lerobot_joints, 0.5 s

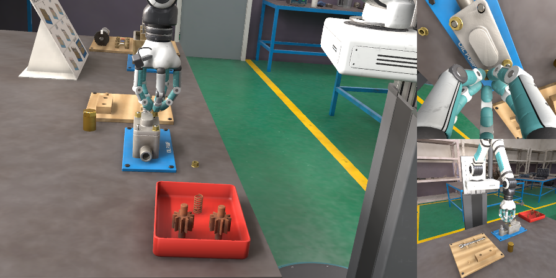R joints -12 38 109 0 32 81, 549 108 106, 0 0 -100, 37 -93 0, 15, tips 0 -16 147, 15 -5 147, 9 13 147, -9 13 147, -15 -5 146. Torso joints 715. Camera 346 1198 441, 6 -94 -35, -99 -10 9
{"j1.pos": -12.4, "j2.pos": 38.5, "j3.pos": 109.3, "j4.pos": 0.0, "j5.pos": 32.2, "j6.pos": 80.7, "grip.pos": 10, "thumb_x.pos": 0.0, "thumb_y.pos": -15.7, "thumb_z.pos": 146.7, "index_x.pos": 14.9, "index_y.pos": -4.7, "index_z.pos": 146.9, "middle_x.pos": 9.4, "middle_y.pos": 12.9, "middle_z.pos": 146.6, "ring_x.pos": -9.0, "ring_y.pos": 12.8, "ring_z.pos": 146.7, "little_x.pos": -15.1, "little_y.pos": -4.9, "little_z.pos": 146.3, "t1.pos": 715.0}

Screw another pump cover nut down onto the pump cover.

{"j1.pos": -12.3, "j2.pos": 38.5, "j3.pos": 109.2, "j4.pos": 0.4, "j5.pos": 32.2, "j6.pos": 21.2, "grip.pos": 10, "thumb_x.pos": 0.0, "thumb_y.pos": -15.8, "thumb_z.pos": 146.7, "index_x.pos": 15.0, "index_y.pos": -4.7, "index_z.pos": 146.9, "middle_x.pos": 9.3, "middle_y.pos": 13.0, "middle_z.pos": 146.6, "ring_x.pos": -8.4, "ring_y.pos": 12.2, "ring_z.pos": 146.4, "little_x.pos": -15.5, "little_y.pos": -5.4, "little_z.pos": 146.5, "t1.pos": 715.0}
